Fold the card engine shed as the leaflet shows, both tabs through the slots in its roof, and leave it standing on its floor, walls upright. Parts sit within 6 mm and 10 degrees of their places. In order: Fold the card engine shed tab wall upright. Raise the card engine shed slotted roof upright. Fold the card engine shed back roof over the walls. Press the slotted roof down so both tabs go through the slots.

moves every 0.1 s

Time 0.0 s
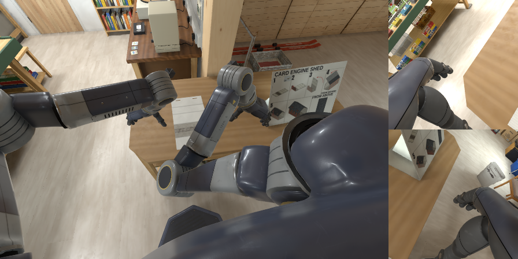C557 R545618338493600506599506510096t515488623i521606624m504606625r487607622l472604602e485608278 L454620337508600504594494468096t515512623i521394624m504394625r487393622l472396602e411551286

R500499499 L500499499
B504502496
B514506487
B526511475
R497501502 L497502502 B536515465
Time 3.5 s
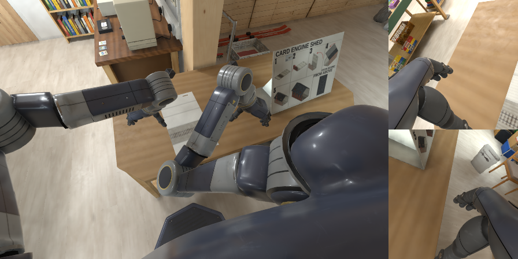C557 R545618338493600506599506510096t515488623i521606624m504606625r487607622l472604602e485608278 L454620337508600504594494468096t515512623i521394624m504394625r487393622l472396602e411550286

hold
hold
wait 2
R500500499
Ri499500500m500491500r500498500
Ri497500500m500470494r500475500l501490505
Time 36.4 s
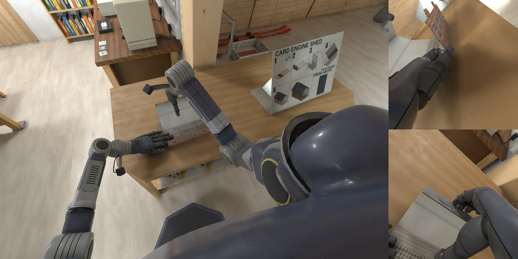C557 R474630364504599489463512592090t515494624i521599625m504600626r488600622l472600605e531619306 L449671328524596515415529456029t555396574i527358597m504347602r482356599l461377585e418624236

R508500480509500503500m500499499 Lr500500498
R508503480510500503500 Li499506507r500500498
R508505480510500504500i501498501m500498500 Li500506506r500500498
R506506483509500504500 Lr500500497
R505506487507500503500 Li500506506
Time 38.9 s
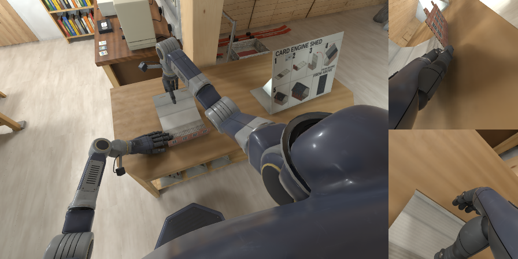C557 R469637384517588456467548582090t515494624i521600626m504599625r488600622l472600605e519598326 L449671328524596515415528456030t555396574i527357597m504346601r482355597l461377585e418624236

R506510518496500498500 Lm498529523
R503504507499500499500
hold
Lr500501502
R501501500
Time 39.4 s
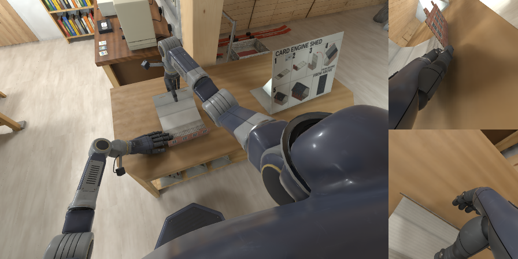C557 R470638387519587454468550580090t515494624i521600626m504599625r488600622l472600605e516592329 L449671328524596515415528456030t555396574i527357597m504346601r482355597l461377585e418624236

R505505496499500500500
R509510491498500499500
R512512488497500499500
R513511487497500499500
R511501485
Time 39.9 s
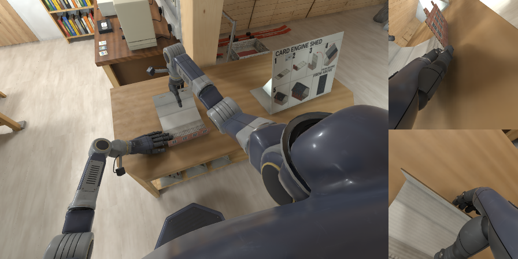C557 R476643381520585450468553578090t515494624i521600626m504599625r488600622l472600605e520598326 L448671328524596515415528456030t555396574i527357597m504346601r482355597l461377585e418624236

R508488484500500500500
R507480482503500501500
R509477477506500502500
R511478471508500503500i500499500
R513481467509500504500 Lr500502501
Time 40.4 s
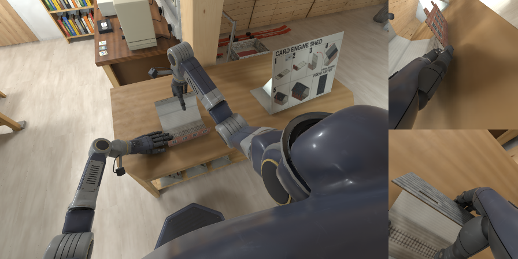C557 R480633370517589459467545583090t515494624i521600625m504599625r488600622l472600605e528609318 L449671328524596515415528456030t555396574i527357597m504346601r482355597l461377585e418624236

R514486465510500504500m500500501
R515491464510500504500i500499500 Lr500501500
R514495464509500503500e517522468 Lr500501501
R513499465508500503500i500498500 Lr500502502
R511504470507500503500m500499500
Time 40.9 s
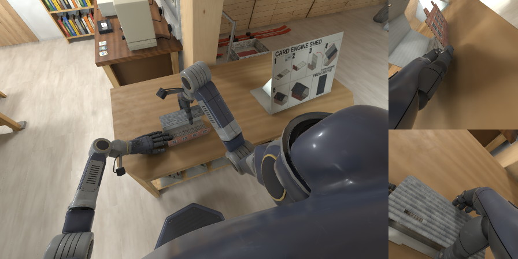C557 R488629350508597479464523591090t515494624i521599625m504600626r488600622l472600605e537622301 L448671328524596515415528456030t555396574i527357597m504346601r482355597l461377585e418624237

R510506475506499502500m500499500
R508506480505499501500m500499500 Lr501502502
R506506484503500501500m500499500
R503504491
R501502497500500500500i500500501 Li499505506r500501502
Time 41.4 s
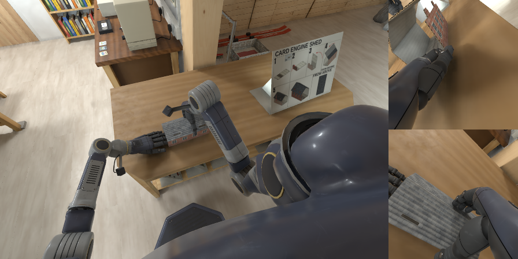C557 R491631342505599486464515592089t515494624i521598625m504599625r488600622l472600605e539628286 L448671328524596515415528456030t555396574i527357597m504346601r483356597l461377585e417624237

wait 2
Li500505505r500501501
Ri500501500
hold
R500502501 Lr500501502
Ri500499499
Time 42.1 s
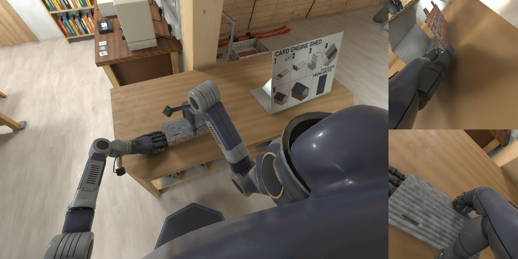C557 R491631342506599486464515592090t515494624i521600626m504599625r488600622l472600605e539628286 L448671328524596515415528456030t555396574i527356597m504346601r482355597l461377585e417624237

hold
Lr500500501
Rm500501500
R499500500499500500500t500507500i500492500m501500500r500494500l500497502 Li500505506
R499499501497500499500t500512500i500486500m501500500r500488500l500492503
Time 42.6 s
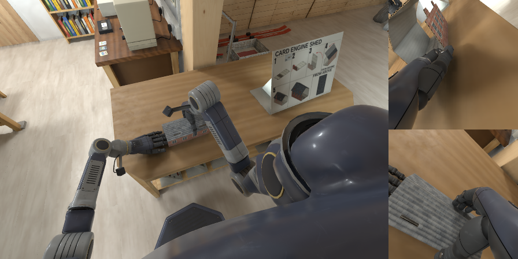C557 R491631342506599486464515592089t515495624i521599625m504599625r488600622l472600605e539628286 L448671328524596515415528456030t555396574i527356597m504346601r482355598l461377585e418624237

R499499502496500498500t500512500i500499500m500499500r500488500l501491504 Lr500502502
R499499503497500498500t500503501i500499501m499498500r500497500l500498501 Li500504505r500501500
R499500503497500499500t500500501i500500501l500502499 Li500504504r500501501
R498500504t500504500i500492500m500493500r500499500l500498500 Li500505505r500500499
R498500504498500499500i500493500r500496500l500496501
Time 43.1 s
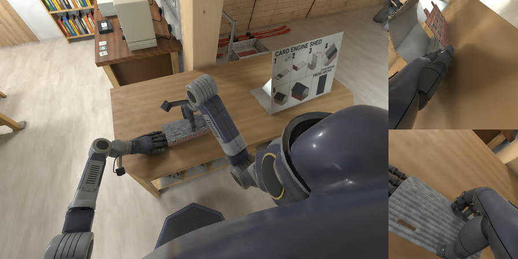C557 R491631344508598480464522591072t515506625i521590626m504596625r488590622l473591608e538627291 L448671328524596515415529456030t555396574i527357598m504347602r482356599l461377585e418624237

R499500504497500499500 Li500504504m498529522
R499500504497500499500t500503500i500496500m500497500r499496500l500497500 Li500504503
R498500504497500499500t500504500i500495500m500496500r500496500l500496500 Li500504503r500500498
R498500504497500499500t500504500i500495500m500496500r500496500l500496500 Li500504502m498528521r500500497
R498500504496500498500t500497500i500501500m500496500r500502500l500500501 Li500503502r500499497
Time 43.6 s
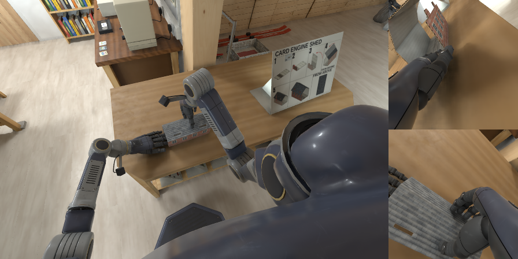C557 R490631346510596474465527589057t515513625i521583626m504588625r488583622l473584609e537625296 L448671328525596515415529456030t555396574i527357598m504347602r482355598l461377585e417624237

R499500503498500499500i500503500m500497500l500504500 Li500503501r500498496
R500502501503500501500i500504500 Li500504502r500500498
R501503498507500503500i500503500 Lr500501501
R501504496512500505500 Lr500501502
R501505495515500506500i500499500 Lm498530523r500499501
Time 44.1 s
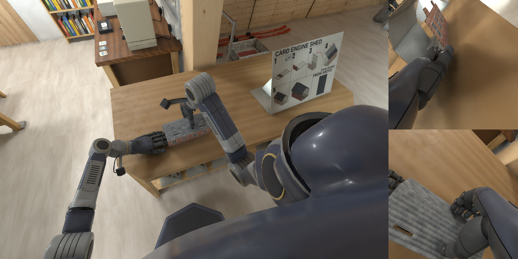C557 R490632346508598480464522591062t515509625i521586626m504586625r488586622l473588609e539627290 L448671328524596515415528456030t555396574i527357595m504346601r482355596l461377585e418624237

R502504496514500505500i500499500 Li500504504r500499500
R501504497512500505500t500499499 Li500504505r500501502
R501504498510500504500
R501503498508500503500
Rt500499500 Li500504505r500501501
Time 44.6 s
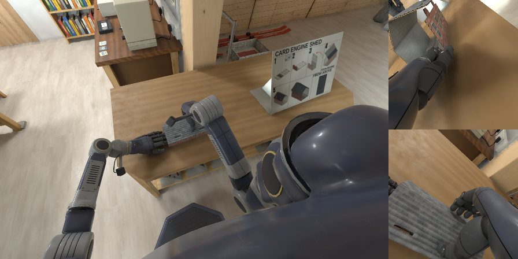C557 R490634345498600504463495593062t515508624i521586626m504585625r488586622l473588609e540631271 L448671328524596515415528456030t555396574i527357596m504346601r482354597l461377585e418624237

Li500504506
Lm498529523
Lr500501501
R500501500501500500500 Li500504505
R500501501504500501500t500501500
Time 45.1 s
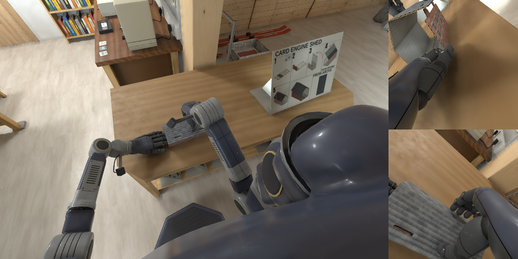C557 R490634345498600505463494593063t515508624i521586626m504585625r488586622l473588609e540631269 L448671328524596515415528456030t555396574i527356596m504346601r482354597l461377585e418624237

R499502501505500502500 Lr500502502
R500503500505500502500
R500503501505500502500
R499502502506500503500
R499502503506500503500t500500501 Lr500502502
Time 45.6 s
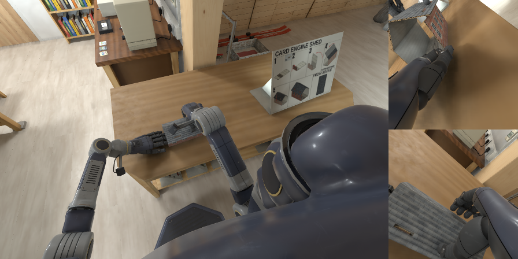C557 R490635346494599516464483592062t515508624i521586626m504585625r488586622l473588609e539630260 L448671328524596515415528456030t555396574i527356597m504346601r482355597l461377585e417624237

R499502503505500502500
R499502503 Lm499529523r500502503
R500501502501500500500t500501500
hold
Rt500502500
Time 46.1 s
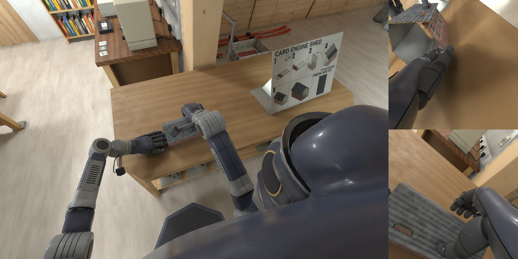C557 R490635347492598520464478591063t515508625i521586626m504585625r488586622l473588609e539630257 L448671328524596515415528456030t555396574i527356597m504346601r482355597l461377585e417624237

Lr500502502
R499500500502499501500
R499498498507497503500
R500496497511496503500t500501499
R500497497511495502500
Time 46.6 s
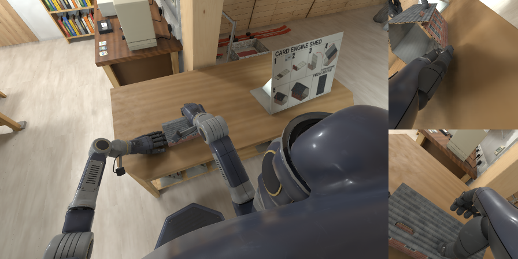C557 R489635347489596527462471588062t515509625i521586626m504585625r488586622l473588609e538629249 L448671328524596515415528456030t555396574i527356597m504346601r482355597l461377585e417624237

R499498497510494501500t500500499
R499499497509494501500t500499500
R499499497508494500500
R498499497507493499500
R498500498507492499500
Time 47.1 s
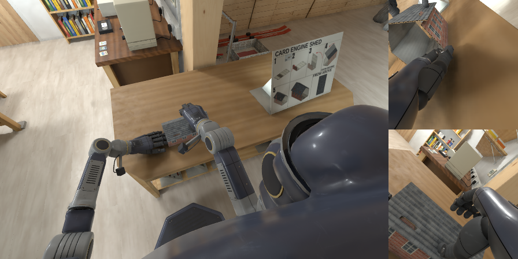C557 R489633346484589542453456577062t515508624i521586626m504585625r488586622l473588609e539625238 L448671328524596515415528456030t555396574i527356597m504346601r482355597l461377585e417624237

R498501498507492499500
R498501497507491497500e503497493 Li500505504
R497501496507489496500
R497501496507488495500
R497501496507488494500 Lr501502502
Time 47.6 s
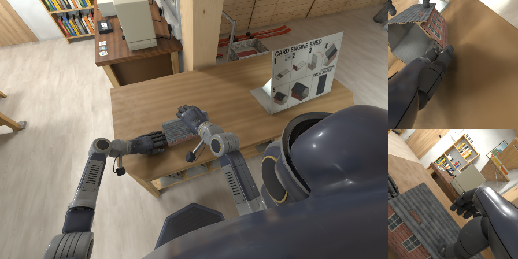C557 R487632344480584550438450560062t515508624i521586626m504585625r488586622l473588609e542624235 L448671328524596515415528456030t555396574i527357596m504346601r482355597l461377585e417624237

R497501496506488494500t500499500 Li501503504
R497501496506488493500
R497502496506488493500
R497502496505488493500 Li500505506
R497502497504489494500 Lr500502503
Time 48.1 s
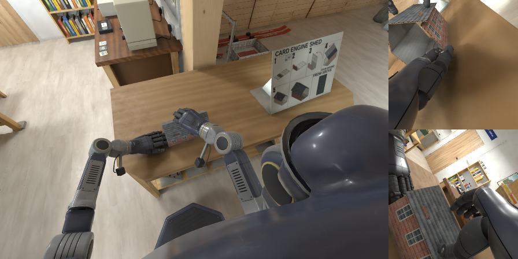C557 R486633341478581555420453538062t515508624i521586626m504585625r488586622l473588609e546624237 L448671328524596515415528456030t555396574i527356596m505346601r483355597l461377585e417624237

R498502498504491495500 Li500505505
R499502498503494496500t499500501
R499501499501497498500
Li500505505
Li500505506r500503502
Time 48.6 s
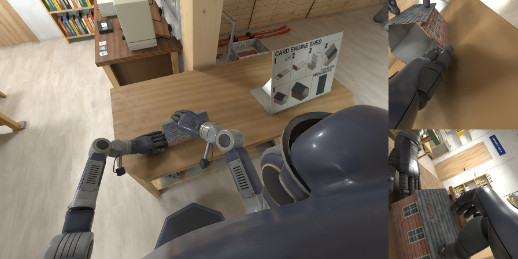C557 R485633340477579557413457525063t515508625i521586626m504585625r488586622l473588609e546625239 L448671328524596515415528455030t555396574i527357597m505346601r483355598l461377585e417624237

hold
R500501502499500499500t500500499 Lr500502501
R499501503495500498500 Lr500502503
R499501503492500497500t500500499 Lr500501502
R499502503493500497500
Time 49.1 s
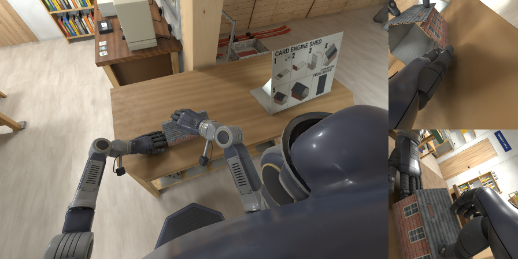C557 R485633341480583551412461528063t515508624i521586626m504585625r488586622l473588609e545626243 L448671328524596515415528455030t555396574i527357597m504346601r482355598l461377585e417624237

R500502503495500498500
R500502502497500499500
R500502501498500499500i500499500 Li499505505
hold
hold
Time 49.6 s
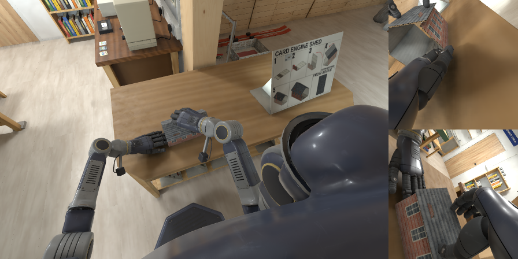C557 R485634341481586547411464530063t515508624i521586625m504585625r488586622l473588609e544628246 L448671328524596515415528456030t555396574i527357597m504346601r482355597l461377585e417624237

Ri500498500
hold
R500503500503500501500 Li500504505
R500505499506500502500
R500505499507500503500
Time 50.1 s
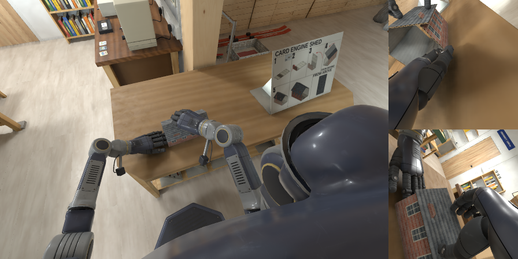C557 R485635340479583552412461527062t515508624i521585625m504585625r488586622l473588609e545627243 L448671328524596515415528456030t555396574i527356597m504346601r482355597l461377585e417624237

R500504499506500503500
R500504500506500502500 Li500504504r500502502
R500504501505500502500t501500501i500501500
R500504502503500502500
hold
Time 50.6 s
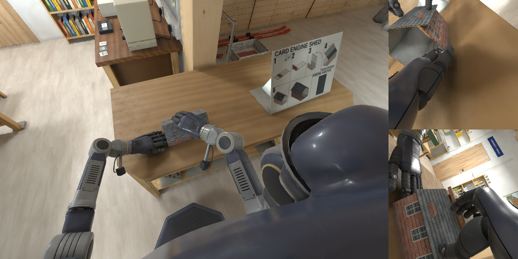C557 R485635340477578559414456524061t514509624i521585625m504585625r488586622l473588609e547624238 L448671329524596515415528455030t555396574i526357597m504346601r482355597l461377585e417624238

hold
Rt502499500 L499503498
L499491498494501507500m499529523
Rt502498500 L499485498i501503503r501500500
L498483498i500498498m502522515r500499499
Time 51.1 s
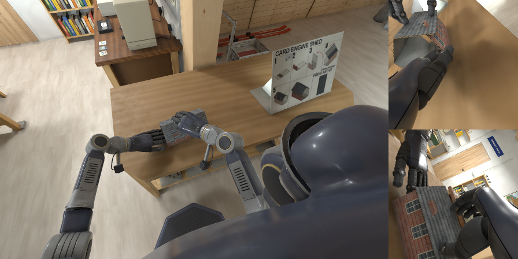C557 R485635340477578558414456524059t515512624i521585625m504585625r488586622l473588609e547624237 L448665327521597512414524455021t555396574i527360601m502361616r483357599l461377585e417624237

Rt502495500 L499486498i500497496r500498498e492496503
Rt502494500 L500489499i500497496m502507504
R500499499 L500493500i500498498m502500500
R501495498t503494501 L499496499m501487492
R502487496 L497498498m500479484
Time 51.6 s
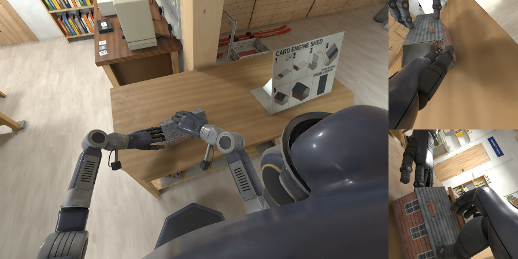C557 R485634339477578558414456524065t517505625i521585625m504585625r488586622l473588609e547624236 L448661326518598510413521455022t556396574i527356597m505363617r482355597l461377585e415623237

R503479493t499501500 L492499496m500481484
R507474491t498503500 L480499491m500488489
R512472490 L469498486m500494494
R515473490 L463496482
R516477489 L463493480
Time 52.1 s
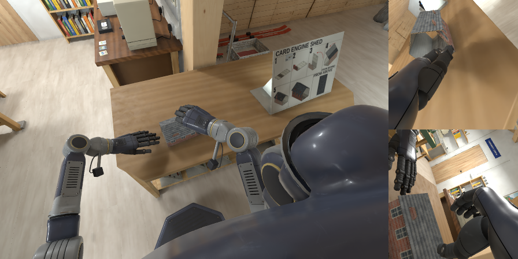C557 R491620335476577559414455524063t515508625i521585625m504585625r488586622l473588609e547623235 L433659320518598510413521455030t555396574i527356597m505347602r482355597l461377585e413623233

R514484491 L469489481
R510489493 L477487484
R506495496 L488491490
hold
R501500500 L500500499
